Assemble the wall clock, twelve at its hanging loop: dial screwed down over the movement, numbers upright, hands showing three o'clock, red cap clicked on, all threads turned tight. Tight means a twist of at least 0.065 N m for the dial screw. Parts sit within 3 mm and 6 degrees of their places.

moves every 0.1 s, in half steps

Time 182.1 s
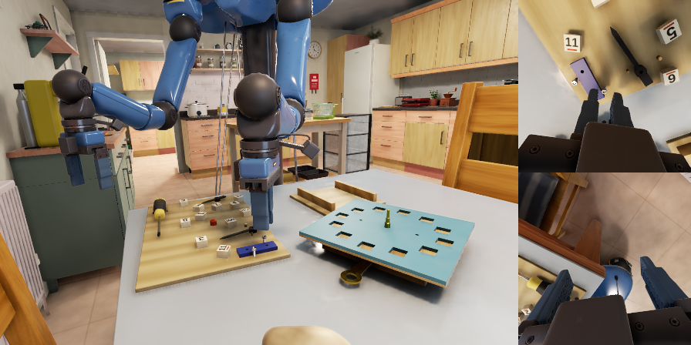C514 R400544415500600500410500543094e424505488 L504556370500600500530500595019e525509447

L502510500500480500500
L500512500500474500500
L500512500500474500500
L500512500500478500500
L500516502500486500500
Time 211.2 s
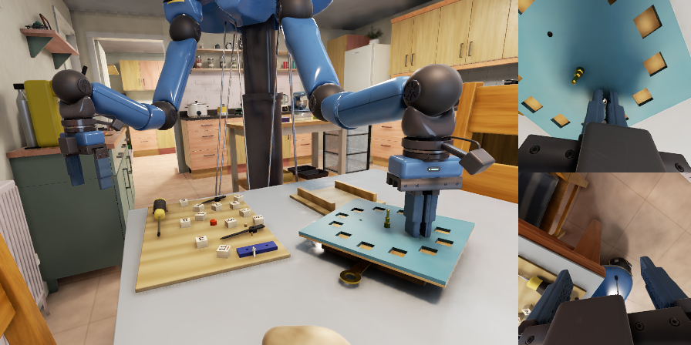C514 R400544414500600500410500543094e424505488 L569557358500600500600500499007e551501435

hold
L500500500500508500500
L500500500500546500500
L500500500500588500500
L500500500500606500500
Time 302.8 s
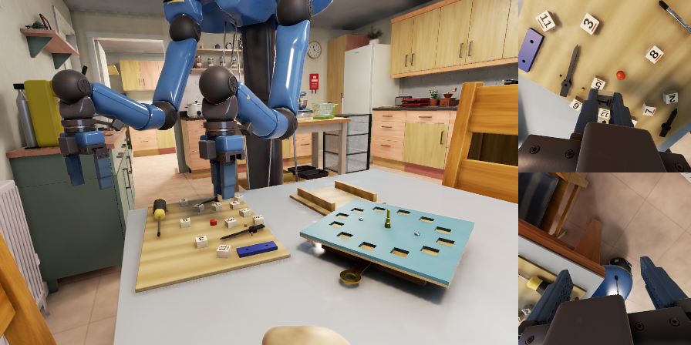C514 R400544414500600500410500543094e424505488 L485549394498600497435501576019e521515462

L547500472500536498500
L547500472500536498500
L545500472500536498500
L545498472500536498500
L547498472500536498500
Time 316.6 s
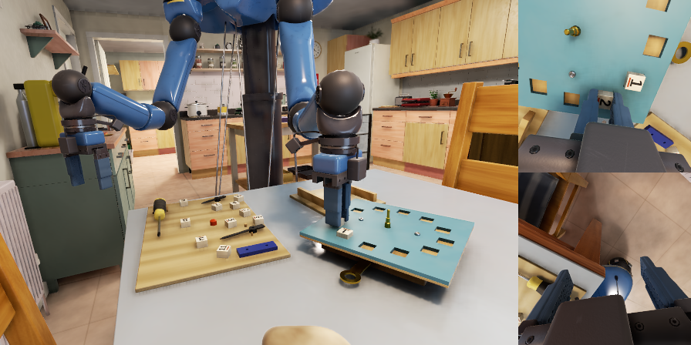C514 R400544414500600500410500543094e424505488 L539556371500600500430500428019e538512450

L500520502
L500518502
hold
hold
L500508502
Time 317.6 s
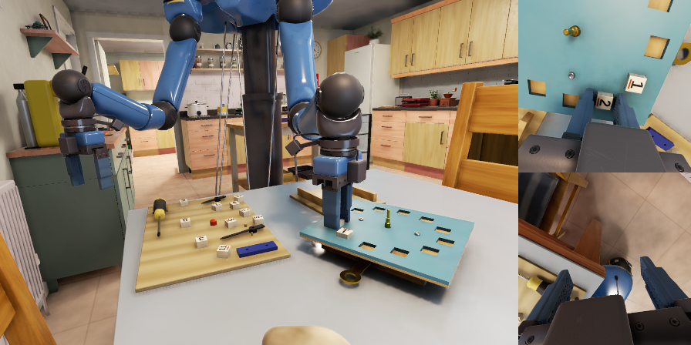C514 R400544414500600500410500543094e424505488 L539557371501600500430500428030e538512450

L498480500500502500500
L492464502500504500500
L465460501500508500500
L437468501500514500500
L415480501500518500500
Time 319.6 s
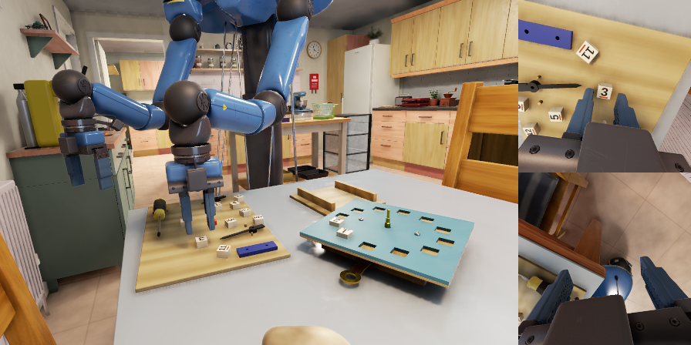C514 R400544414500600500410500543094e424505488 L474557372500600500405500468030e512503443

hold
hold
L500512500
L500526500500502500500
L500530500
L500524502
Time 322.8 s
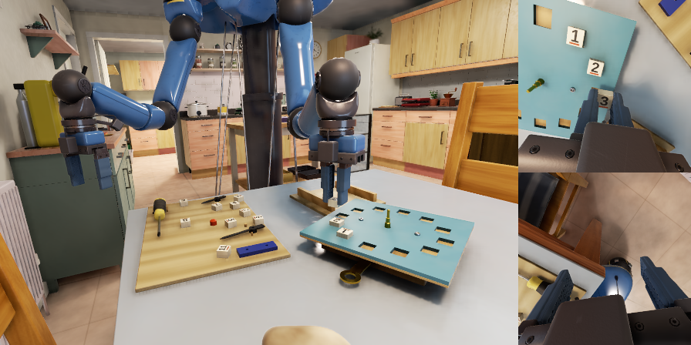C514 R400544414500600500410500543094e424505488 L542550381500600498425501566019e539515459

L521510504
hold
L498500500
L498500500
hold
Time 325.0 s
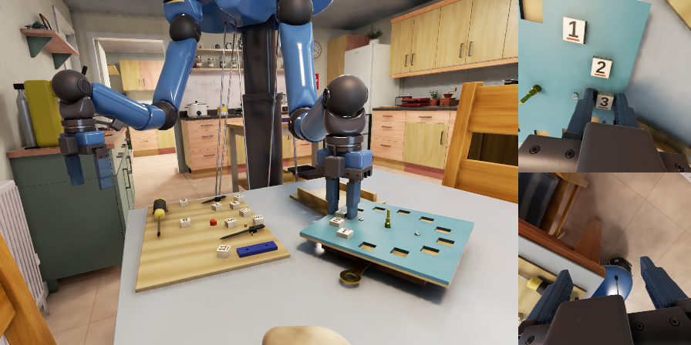C514 R400544414500600500410500543094e424505488 L545557382500600499428501570030e539516460

L498478502496500501500
L491462504492502500500
L467462519492506500500
L441470539494508499500
L423482551496508501500
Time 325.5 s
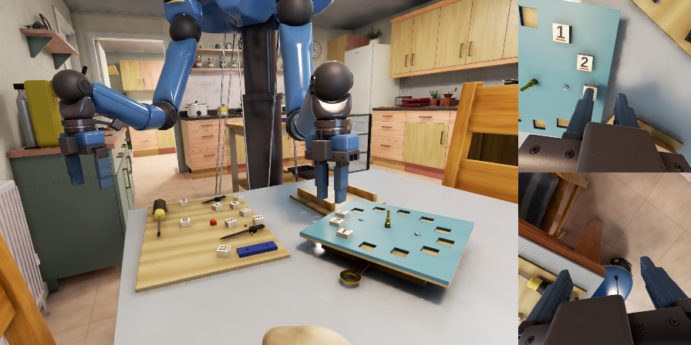C514 R400544414500600500410500543094e424505488 L538549386500600493431505572030e537517465

L412492557496510501500
L408500560496510503500
L409502562496510503500
L409500562498510502500
L408500560499510504500
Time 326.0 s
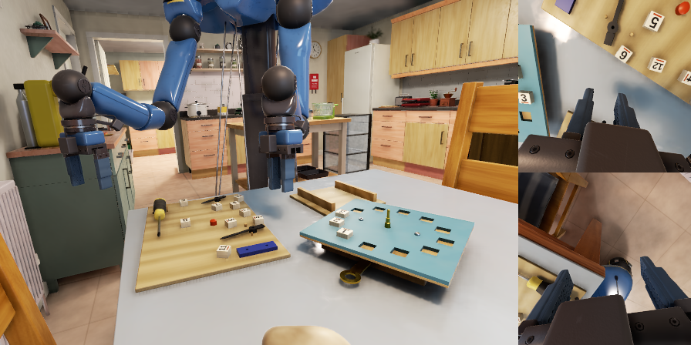C514 R400544414500600500410500543094e424505488 L516548401499600490437507578030e534520479

L408502560501510504500
L410504560501510504500
L414516559504512501500
L423528553508510500500
L450538537511508496500
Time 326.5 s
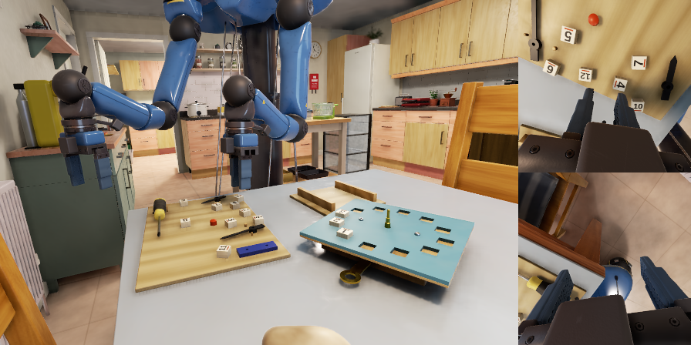C514 R400544415500600500410500543094e424505488 L490551418496600493446504584030e533521485

L477540519513506493500
L493526506509502496500
L498510500
L500500500502500500500
hold
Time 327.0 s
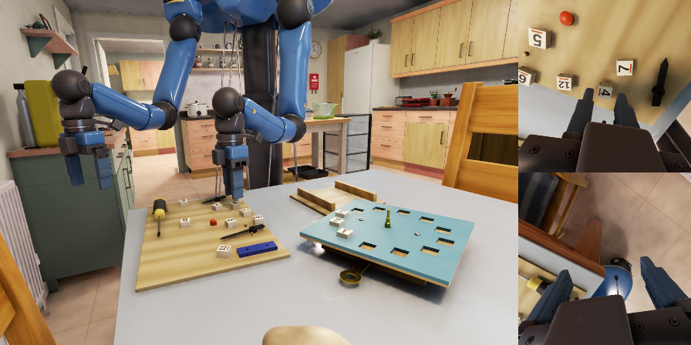C514 R400544414500600500410500543094e424505488 L487557421500600499448501585030e532521483

hold
L500514500
L500528500500502500500
L500530502
L500524502
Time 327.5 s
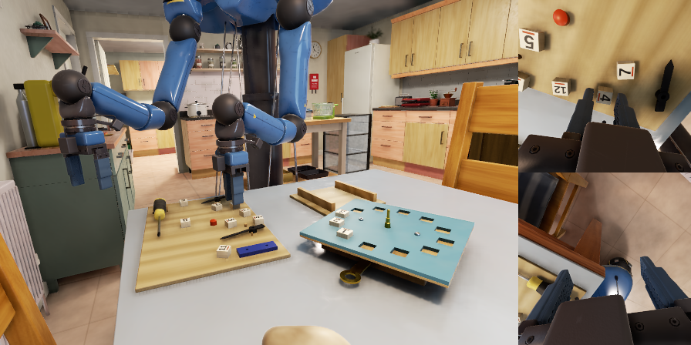C514 R400544414500600500410500543094e424505488 L487562421500600500449500586030e532521484

L500514500
hold
hold
L500500500500500500469
hold
hold
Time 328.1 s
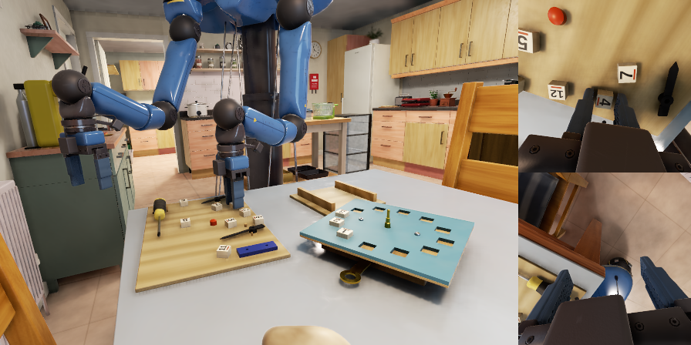C514 R400544414500600500410500543094e424505488 L487564421500600500449500586025e533521484

hold
hold
hold
L500496500
L500480500496498503500
L500464498495496503500
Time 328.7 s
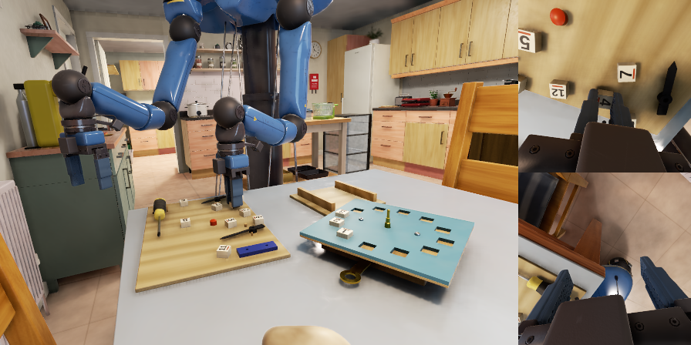C514 R400544414500600500410500543094e424505488 L487563421500600499449500586019e533521485

L504456497495486505500
L509456494495476505500
L522460487495468505500
L533464483495464505500
L543474479496464503500
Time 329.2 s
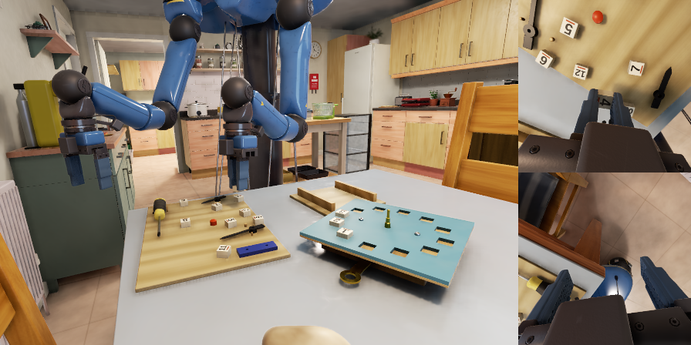C514 R400544414500600500410500543094e424505488 L491551418495600493430502571019e534521485

L548486476496464503500
L550494475496464503500
L552496475498464502500
L552498475500464502500
L552500475500464500500
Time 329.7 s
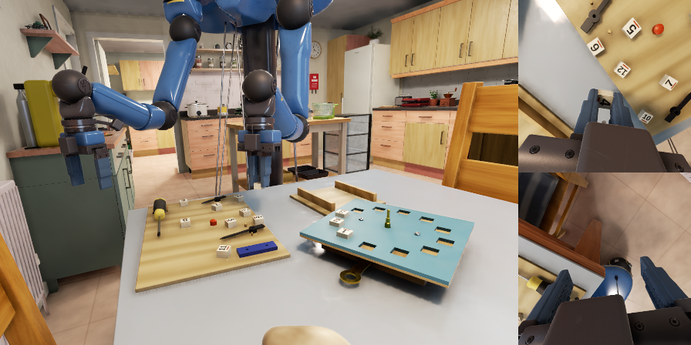C514 R400544414500600500410500543094e424505488 L505548411496599490410500543019e535521485

L552500475500464500500
L550500475502464502500
L550500475502464502500
L552498475500466500500
L552498475500466500500
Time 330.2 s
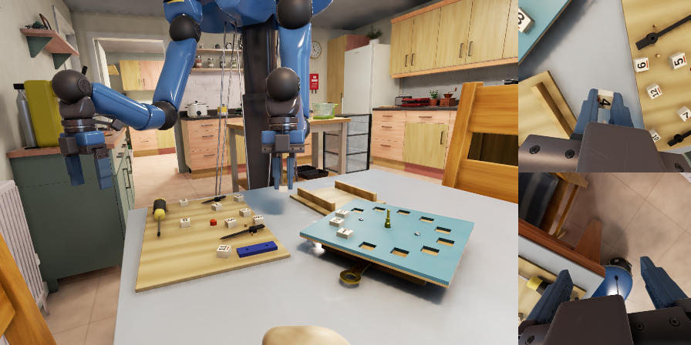C514 R400544414500600500410500543094e424505488 L517549405498599490401499514019e535521482

L550500477500464500500
L550500477500464502500
L550500475500464502500
L552498475500464500500
L552498477500464500500
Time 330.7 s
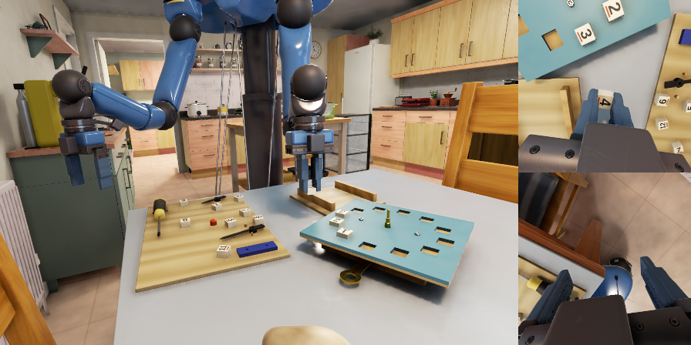C514 R400544414500600500410500543094e424505488 L533549397500600490403498476019e537520477

L550500477500464502500
L550500475502464502500
L550500477502464502500
L550500477502466502500
L550504477504466501500
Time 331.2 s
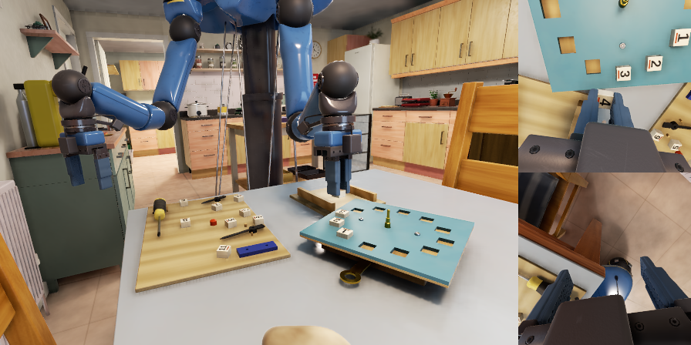C514 R400544414500600500410500543094e424505488 L546549392501600492415496448019e539519470

L545508480506466501500
L532512485508474500500
L519512492509482502500
L510506498506492501500
L502502502502498500500
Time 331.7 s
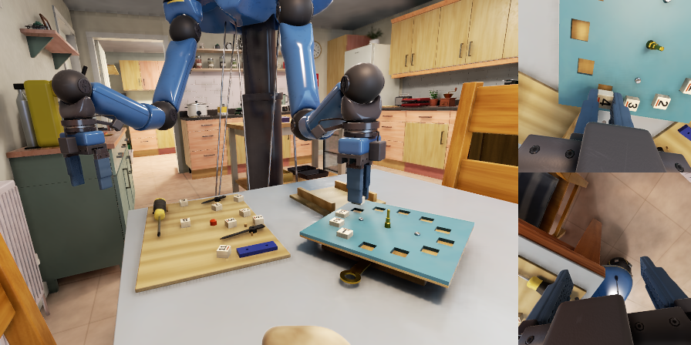C514 R400544414500600500410500543094e424505488 L555552388500600500430500428019e542517463

hold
hold
L498510500
L498522500
L500524500
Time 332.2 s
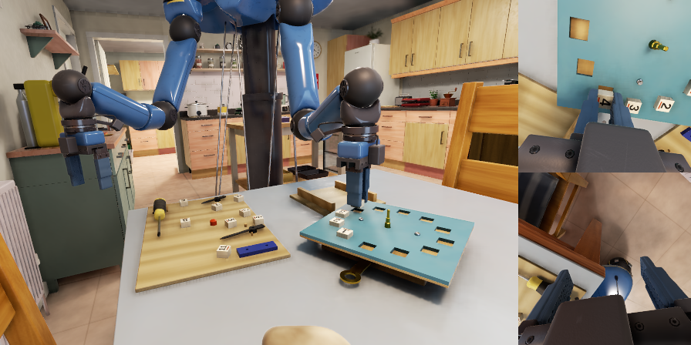C514 R400544414500600500410500543094e424505488 L555554388501600500430500428019e542517464

L500518500
L500518500
L500520500
L500518502
hold
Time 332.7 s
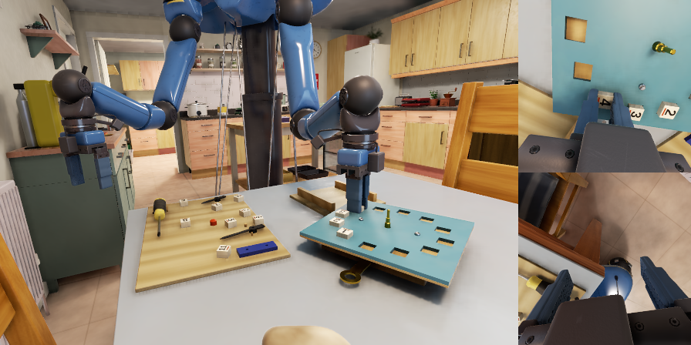C514 R400544415500600500410500543094e424505488 L555557388501600499430500428019e542517464

hold
hold
L500508502
L500502502502500502511
L500500500
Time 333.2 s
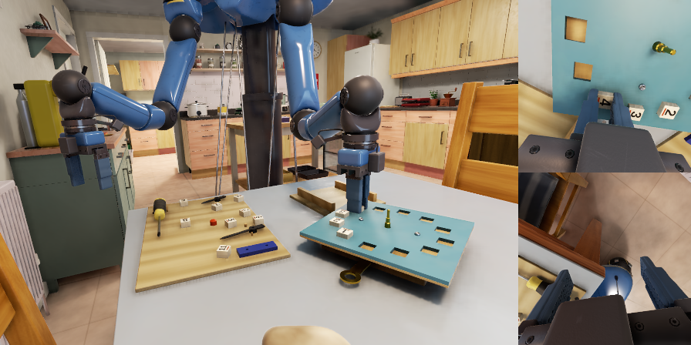C514 R400544414500600500410500543094e424505488 L555557388500600500430500428021e542517464

L500500500500500500500
hold
L498496502
L496480501496500499500
L489462498491502498500
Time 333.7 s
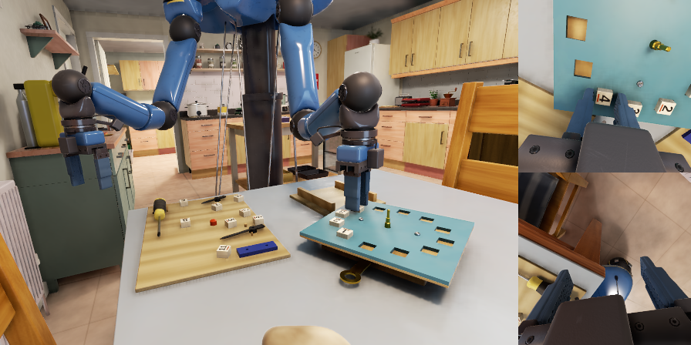C514 R400544414500600500410500543094e424505488 L554554388501600498430499428030e541517465

L464460501492506500500
L434470506494510501500
L411482506496512501500
L397492507498512500500
L393498508500512500500
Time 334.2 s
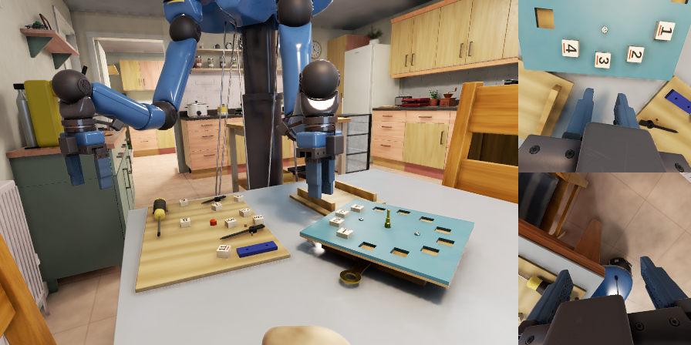C514 R400544414500600500410500543094e424505488 L532548389501600493423496436030e537518467

L393500508500514502500
L393500508500514502500
L391500508500514502500
L393500508502514502500
L393502508504512501500
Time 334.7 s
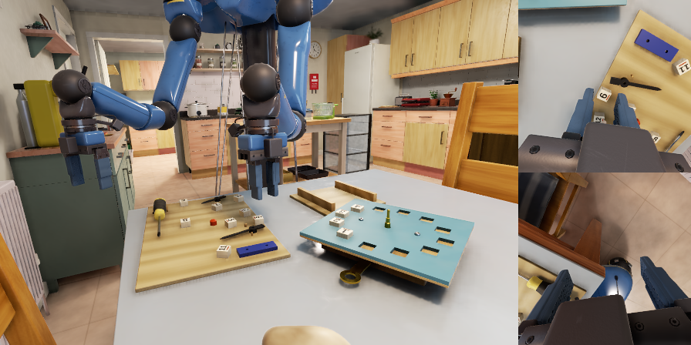C514 R400544414500600500410500543094e424505488 L503549391500600495416497446030e529517466

L400514509504512501500
L412528508504512501500
L442536506506510499500
L472536504506506499500
L492524502
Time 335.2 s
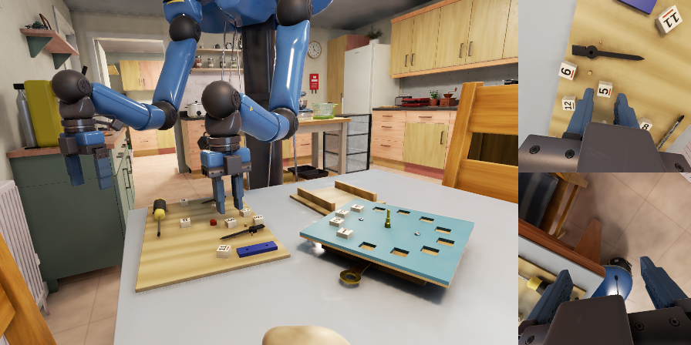C514 R400544414500600500410500543094e424505488 L486556393501600499412500453030e522515462

L500508500
L502500502500500500500
hold
L500502500
L500512500
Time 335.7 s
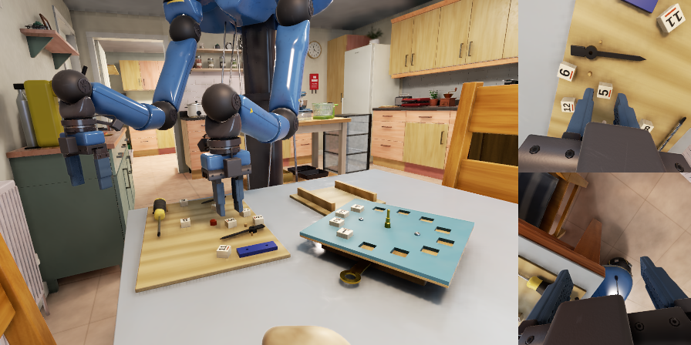C514 R400544414500600500410500543094e424505488 L486557393500600500411500453030e522515462

L500524500
L500528500
L500526502
L500514500
L500504500
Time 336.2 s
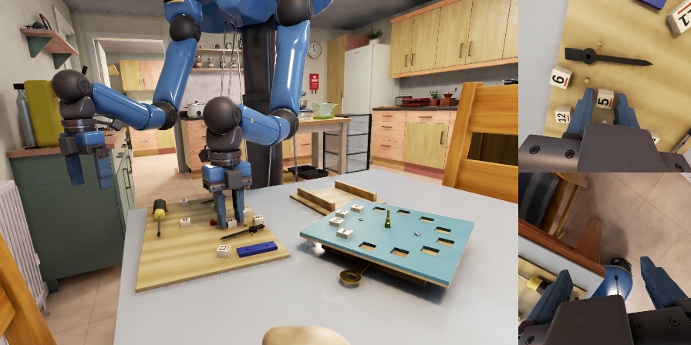C514 R400544414500600500410500543094e424505488 L486563393501600500412500453030e523516463

hold
L500498500500500500469
hold
hold
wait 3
L500498500
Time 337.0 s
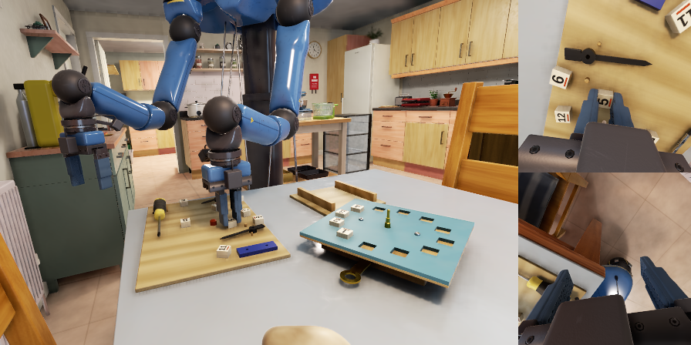C514 R400544414500600500410500543094e424505488 L486563393501600500412500453019e523516463

L500484500500502500500
L502466500500506500500
L504462501500516500500
L506464501498528500500
L514466499498534500500
